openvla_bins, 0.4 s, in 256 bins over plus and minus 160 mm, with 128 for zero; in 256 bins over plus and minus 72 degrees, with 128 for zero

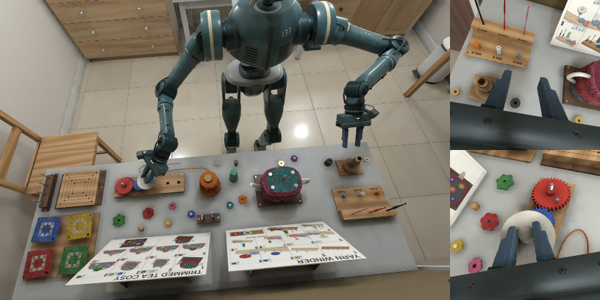R -340 121 1001, -57 71 43, -61 -71 36, 23. L 495 -23 915, 9 94 32, -99 10 -2, 40. Base. Camera 1052, -2 -44 -90

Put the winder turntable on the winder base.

128 130 133 128 124 120 0 128 128 128 128 128 128 92 128 128 128
